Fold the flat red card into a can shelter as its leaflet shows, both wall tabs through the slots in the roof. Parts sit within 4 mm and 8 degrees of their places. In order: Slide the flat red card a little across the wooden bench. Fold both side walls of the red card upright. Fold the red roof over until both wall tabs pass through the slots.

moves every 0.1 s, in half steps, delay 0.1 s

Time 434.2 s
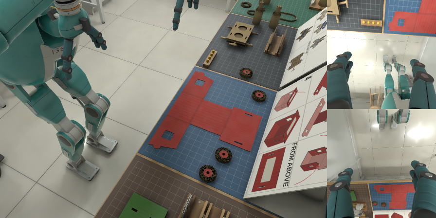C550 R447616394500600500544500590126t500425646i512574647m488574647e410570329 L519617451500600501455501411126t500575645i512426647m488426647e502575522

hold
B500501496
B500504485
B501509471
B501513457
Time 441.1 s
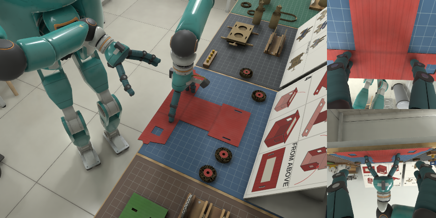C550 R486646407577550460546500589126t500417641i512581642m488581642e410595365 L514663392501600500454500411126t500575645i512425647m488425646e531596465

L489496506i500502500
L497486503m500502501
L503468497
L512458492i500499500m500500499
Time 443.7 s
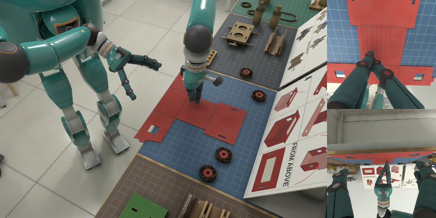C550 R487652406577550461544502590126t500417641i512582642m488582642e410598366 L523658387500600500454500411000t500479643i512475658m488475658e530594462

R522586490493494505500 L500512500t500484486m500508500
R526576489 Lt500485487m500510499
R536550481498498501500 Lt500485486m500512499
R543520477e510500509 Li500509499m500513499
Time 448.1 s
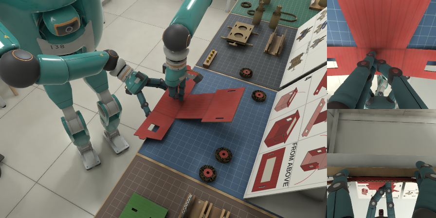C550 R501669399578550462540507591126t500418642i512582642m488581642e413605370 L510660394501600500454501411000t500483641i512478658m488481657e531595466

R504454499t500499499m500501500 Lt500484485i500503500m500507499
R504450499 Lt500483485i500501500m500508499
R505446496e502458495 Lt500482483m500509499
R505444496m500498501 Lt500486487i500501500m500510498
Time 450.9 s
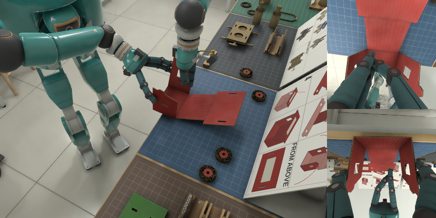C550 R502645398578550463540507592126t500418641i512580643m488584641e412589366 L519642393500600500466500406000t500481641i512478658m488480657e532586467

L565482492500468500500t500486490m500506498
L565482492500468500500t500485488m500506498
L565484492500466500500t500485489m500506497
L565484492499466498500
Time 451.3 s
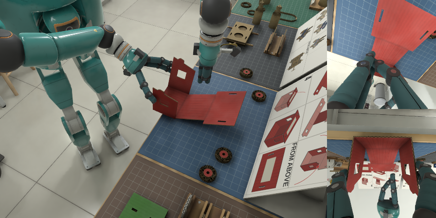C550 R502645398578550463540507592126t500418641i512580643m488583641e412589366 L533637391499600500491500400000t500481641i512477658m488480657e532585466

L565484492499468498500t500487490
L561486493500470500500t500487489
L555488493500472500500i500506500m500505500
L540490494499480498500t500486488i500505500
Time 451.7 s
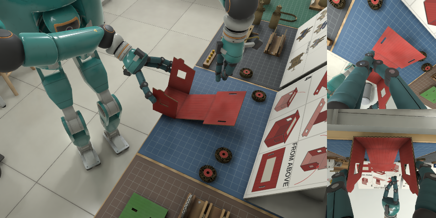C550 R502646398578550462540507592126t500418641i512580643m488583641e412589366 L547634389499600500516500401000t500478640i512475658m488481656e530583462

L518496498t500490492
L504500501500498500500t500488490m500509499
L500500500t500488490i500505500m500508499
Lt500490491i500506500m500507500
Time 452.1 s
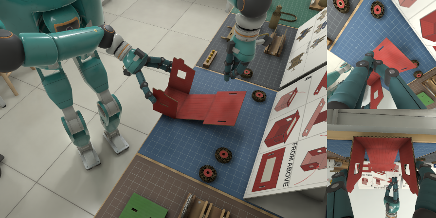C550 R502646398578550463540507592126t500418641i512580643m488583641e412589366 L552633389500600500525500403000t500478640i512475658m488480657e529582460

Lt500495495i500502500m500503500
Lt500519508i500486499m500487500
Lt500551515i500462495m500465497
Lt500583510i500451490m500449491
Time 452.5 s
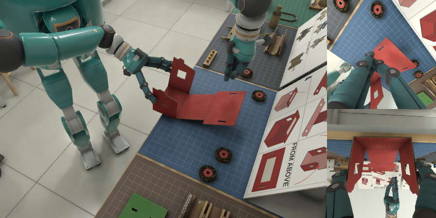C550 R502646398578550463540507592126t500418641i512580643m488583641e412589366 L552633389500600500525500403000t500481642i512475658m488478658e529582460

Lt500583498i500459490m500449488
Lt500555491i500478492m500473492
Lt500526491i500486493m500485493
Li500489495m500490495
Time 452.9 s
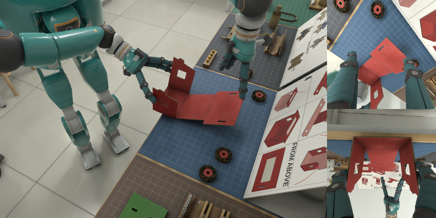C550 R502646398578550463540507592126t500418641i512580643m488583641e412589366 L552633389500600500525500403119t500568650i512433651m488432651e529582460

Lm500490495
L502512499i500490496
L506532498t500499500m500491496
L510546499m500493496
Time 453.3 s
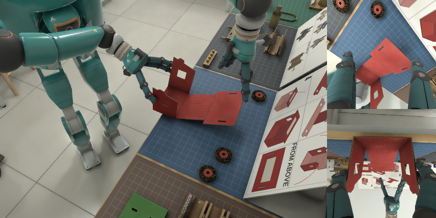C550 R502646398578550463540507592126t500418641i512580643m488583641e412589366 L552633388500600500525500403126t500577646i512425648m488428649e529583460

L510550499i500500499
L509550497499498498500i500504501
L508550499
R503500497 L503524501i500503500m500496497
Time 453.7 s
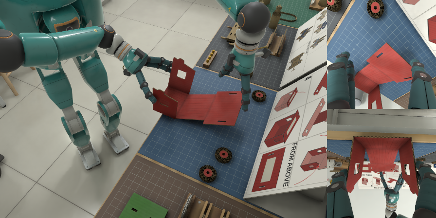C550 R502646398578550463540507592126t500418641i512580643m488583641e412589366 L554644388500600500525500403126t500576646i512423646m488425648e529588459

R509500495 L495486504t500499500
R514500493 L486456507500500500500
R520500491 L480442509m500495497
R522500490 L474438511
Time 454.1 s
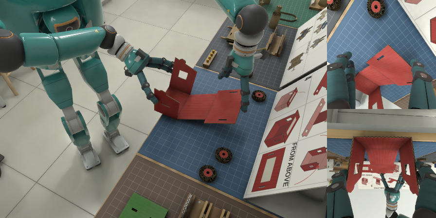C550 R504645397578550462540507592126t500418641i512580643m488583641e412589366 L554643389500600500526499403126t500575646i512426647m488426648e530587461

R524500490 L467436514
R522500490 L460444518
R522500490e509494507 L454448520
R520500491 L449458524e507476527
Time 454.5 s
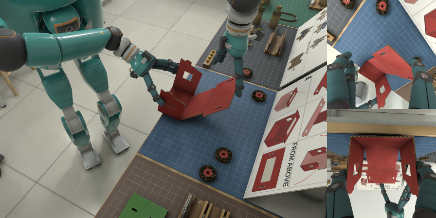C550 R509645395578550462540507592126t500418641i512580643m488584641e413589367 L547630392501600500526499403126t500575645i512426646m488426648e531581465

R516500492 L445466526e506474530
R511502494 L442474527e506486530
R507502495 L440484527t500499500e505492528
L447492525
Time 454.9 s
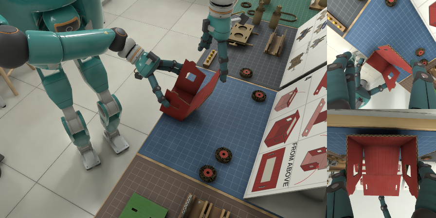C550 R512645394578550463540507592126t500418641i512580643m488584641e415588369 L535621398501600499526499403126t500576645i512426646m488426648e533577472

L454494520
L464500517
L474500511
L485500505
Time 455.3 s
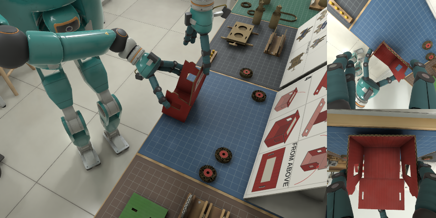C550 R513646393578550462540507592126t500418641i512580643m488584641e415588369 L525620402501600500526499403126t500575645i512426646m488426648e534575476

L492500503
hold
hold
hold
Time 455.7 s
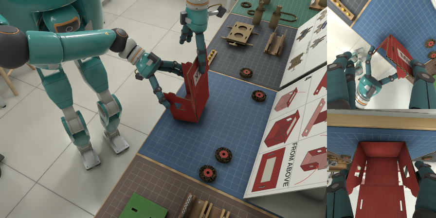C550 R513646393578550463540507592126t500418641i512580643m488584641e415588369 L522620403500600500526500403126t500575645i512426646m488426648e534575477

hold
hold
R499500503
Lt500499501
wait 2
L492502503
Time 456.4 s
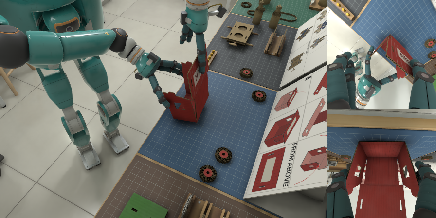C550 R512645394578550463540507592126t500418641i512580643m488584641e415588369 L522620403500600500526500403126t500575646i512426646m488426648e534575477

L486504507
L482506509
L482506509
Lt500500499
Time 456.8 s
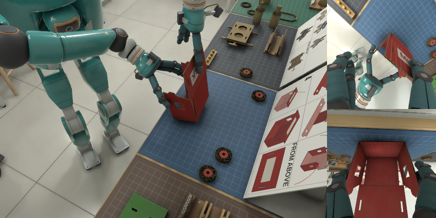C550 R512646394578550463540507592126t500418641i512580643m488584641e415588369 L520621404500600500526500403126t500575646i512426646m488426648e534576478

Lt500500499
L500500500
hold
Rt500502501i500499500m500498501 L498500501t500500501
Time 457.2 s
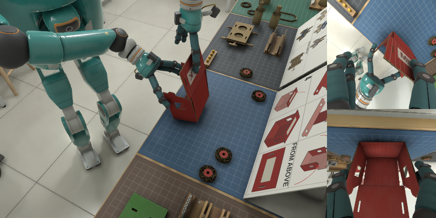C550 R512646394578550463540507592126t500418641i512580643m488584641e415588369 L519621405500600500526500403126t500575645i512426646m488426648e534576478

Rt500505503i500496502m500495503 L496502501
L496502501
Rt500504502m500495502
Rt500504502i500496502m500496502 L498500501
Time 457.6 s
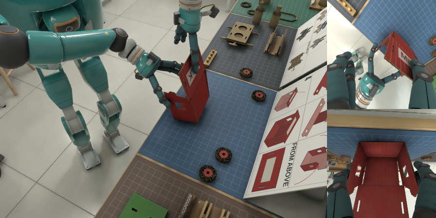C550 R512646394578550463540507592126t500421643i512577644m488581642e415588369 L518621405500600500526500403126t500576645i512426646m488426648e534576478

Rt500505502i500496502m500495502
Rt500507503i500494503m500494503 Lt500499500
Rt500507503i500493503m500493504 Lt500498500
Rt500510504i500490503m500490505
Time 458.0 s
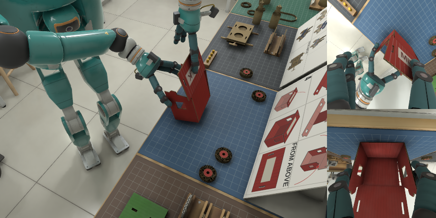C550 R512646394578550463540507592126t500426645i512573647m488576644e415588369 L518621405500600500526500403126t500576646i512426646m488426648e534576478

Rt500510503i500489502m500490504
Rt500510502i500490502m500492503
Rt500509502m500492503
Rt500509501i500497500m500490503
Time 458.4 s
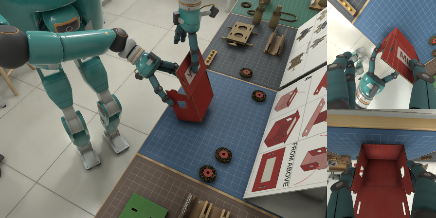C550 R512646394578550463540507592116t500433648i512563649m488570648e415588369 L518621405500600500526500403126t500574645i512426646m488426648e534576478

Rm500487504 Lt500501500
Rm500486504
Rt500509501i500498500m500485503
R503498497502500506500t500510501i500497500 L506504500500504500500
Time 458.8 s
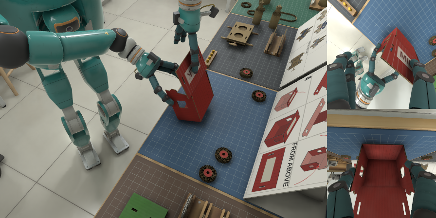C550 R512646394578550463540507592114t500434647i512560649m488570648e415588369 L518621405500600500526500403126t500575645i512426646m488426648e534576478

R509496495504500511500 L512506498500506500500
R513494493507500514500 L520510497500508500500
R516494492509500518500 L523514494500512500500
R518494491510500522500 L525518493500514500500
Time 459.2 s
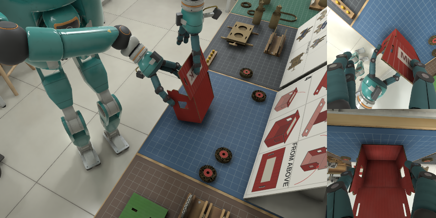C550 R514645393574557464539507592113t500434646i512560649m488569647e415586370 L520622405500600500522500402126t500576645i512426646m488426648e534576478

R518492491512500521500 L525520493500514500500t500498501
R518492491511500519500 L523520494502512499500t500497502
R516494492509500518500 L520518495502512499500
R513496495507500514500 L514516497503510501500t500495502
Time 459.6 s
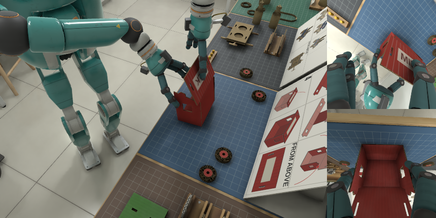C550 R517645391564570469538506592113t500434646i512560649m488569647e418581372 L526626403500600499513499401126t500578644i512426646m488426648e534578478

R508496497505500509500 L510514499503506501500t500495502
R504496499501500504500i500496501m500486504 L504508499502504499500t500495502
Lt500495502
hold
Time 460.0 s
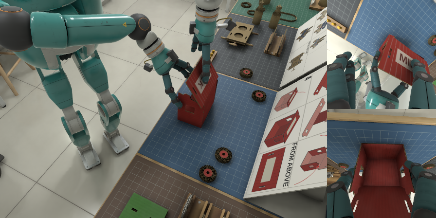C550 R519644391558576472538505592113t500434646i512560649m488569647e420580375 L529628402500600499508499400126t500577645i512426646m488426648e534579478

Lt500495502
Rm500485503
L496506501503502501500
L494512502503504501500
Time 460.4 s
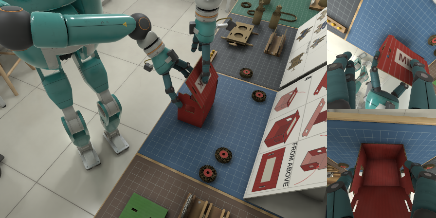C550 R519644391558576472538505592113t500434646i512560649m488569648e420580375 L529628402500600499508499400126t500576645i512426646m488426648e534579478

L491518505t500495501
L486522509
L488522508
L491518505
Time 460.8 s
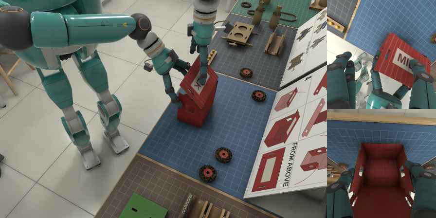C550 R519644391558576472538505592113t500433646i512560649m488569647e420580375 L527631403500600499506499400126t500575645i512426646m488426648e535580479

L495514504t500496502
Rt500511502i500495501m500484504 L497512503
L497512503
L499512503
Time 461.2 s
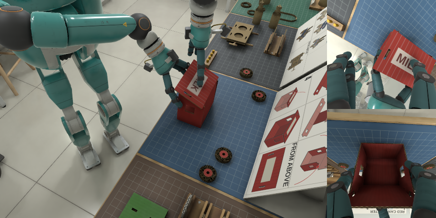C550 R519644391558576472538505592113t500433646i512560649m488569647e420580375 L526633404500600499506499400126t500575645i512426646m488426648e535581479

L499514503
L497516503
hold
hold
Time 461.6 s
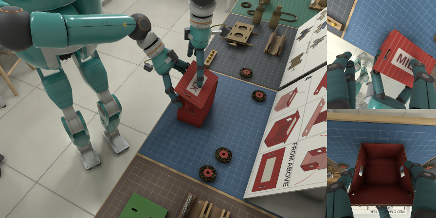C550 R519645391558576472538505592113t500433646i512559649m488568648e420580375 L526634404500600498506498400126t500575645i512426646m488426648e535581480

hold
L501514502
L504514501
L504516501
